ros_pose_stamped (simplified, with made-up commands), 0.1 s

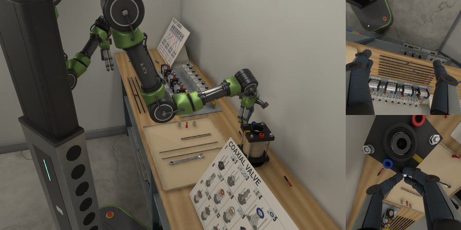R 516 -483 1046, -1 0 -100, -100 0 1, 0, tips 0 -9 146, 12 8 147, -12 8 147. L 414 320 1136, 0 0 -100, 42 91 0, 126, tips 0 75 145, 12 -74 147, -12 -74 147. Base. Camera -518 -900 1780, 65 52 -55, 63 -78 1
right_pose: {position: {x: 0.5162, y: -0.4833, z: 1.0462}, orientation: {x: 0.707, y: -0.707, z: -0.005, w: 0.004}}
right_gripper: {position: 0.0001}
right_thumb: {thumb_x: 0.0000, thumb_y: -0.0091, thumb_z: 0.1456}
right_index: {index_x: 0.0115, index_y: 0.0080, index_z: 0.1468}
right_middle: {middle_x: -0.0115, middle_y: 0.0083, middle_z: 0.1474}
left_pose: {position: {x: 0.4142, y: 0.3198, z: 1.1357}, orientation: {x: 0.216, y: 0.976, z: 0.000, w: 0.000}}
left_gripper: {position: 0.1261}
left_thumb: {thumb_x: 0.0000, thumb_y: 0.0752, thumb_z: 0.1454}
left_index: {index_x: 0.0115, index_y: -0.0741, index_z: 0.1465}
left_middle: {middle_x: -0.0115, middle_y: -0.0741, middle_z: 0.1465}
base: {forward: 0.0000, left: 0.0000, turn_left: 0.000}

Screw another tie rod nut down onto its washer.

right_pose: {position: {x: 0.5187, y: -0.4798, z: 1.0533}, orientation: {x: 0.891, y: -0.454, z: -0.001, w: 0.000}}
right_gripper: {position: 0.0000}
right_thumb: {thumb_x: 0.0000, thumb_y: -0.0088, thumb_z: 0.1455}
right_index: {index_x: 0.0115, index_y: 0.0080, index_z: 0.1458}
right_middle: {middle_x: -0.0115, middle_y: 0.0083, middle_z: 0.1463}
left_pose: {position: {x: 0.4141, y: 0.3197, z: 1.1358}, orientation: {x: 0.216, y: 0.976, z: 0.000, w: 0.001}}
base: {forward: -0.0001, left: -0.0001, turn_left: 0.000}
